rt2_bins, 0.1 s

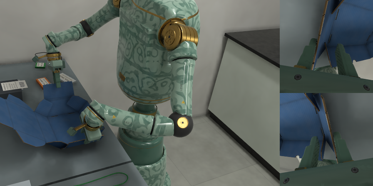R 395 -187 130, -1 37 -93, 0 -93 -37, 28. L 387 203 117, 0 -48 -88, 1 -88 48, 36. Base. Camera 731 1132 945, -44 -73 -52, -88 45 12

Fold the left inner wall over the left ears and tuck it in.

0 133 127 140 125 131 129 190 124 140 137 126 127 128 127 128 128 128
